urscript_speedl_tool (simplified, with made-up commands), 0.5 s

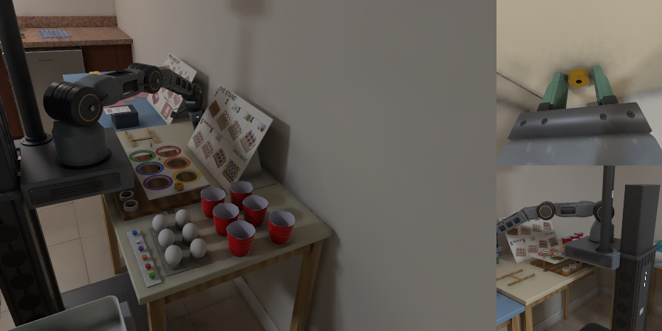R -191 687 1531, 17 98 5, -31 0 95, 43. Base. Camera 705, 3 49 87, 100 -6 0

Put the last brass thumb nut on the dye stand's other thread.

speedl(in_tool([0.001, 0.000, 0.002, 0.00, 0.00, 0.00]), a=5)
rq_move(246)
set_base([0.000, 0.000, 0.000])
